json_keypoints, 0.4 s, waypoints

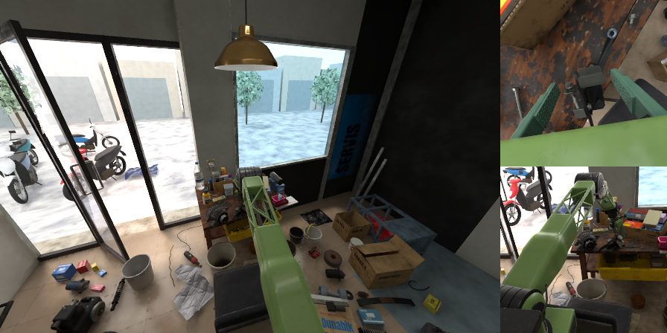R 1153 -234 105, 19 -22 -96, -76 -65 0, 92. Base. Camera 25 160 1019, 84 -34 -43, -37 -93 0
{"arm": {"points": [1130.2, -207.9, 219.6, 1195.3, -197.4, 104.7, 1110.5, -270.6, 104.6]}, "base": [0.0, 0.0, 0.000]}

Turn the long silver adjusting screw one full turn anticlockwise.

{"arm": {"points": [1133.6, -212.3, 204.2, 1199.1, -202.0, 89.6, 1114.3, -275.2, 89.3]}, "base": [0.0, 0.2, 0.000]}
